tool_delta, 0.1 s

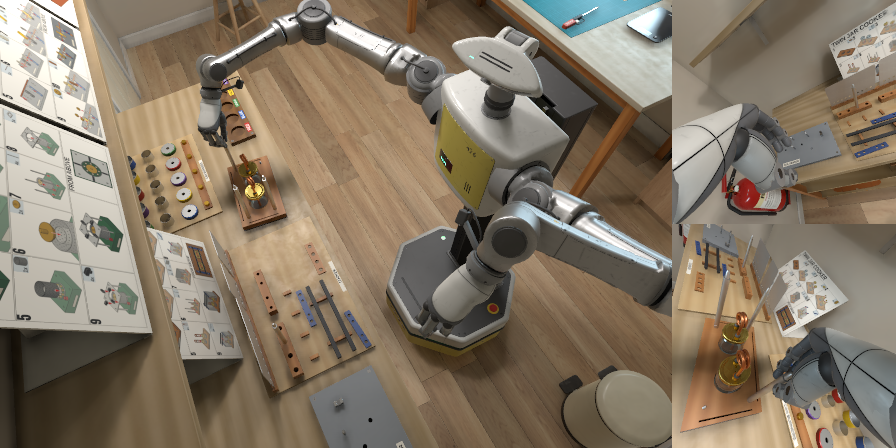R -459 1031 959, 1 100 2, -28 2 -96, 2, tips 17 39 134, 26 60 135, 6 55 135, -11 44 69. L 131 806 275, 0 100 0, 76 0 65, 35, tips 14 -25 134, 26 -77 136, 7 -77 135, -11 -43 71. Base. Camera 2061, -7 85 52, 100 8 0

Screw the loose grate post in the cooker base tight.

R500501499498500548498t500511496i497491496m500496498r500500497 L500499500500500500499t499500500i500501500r500500500
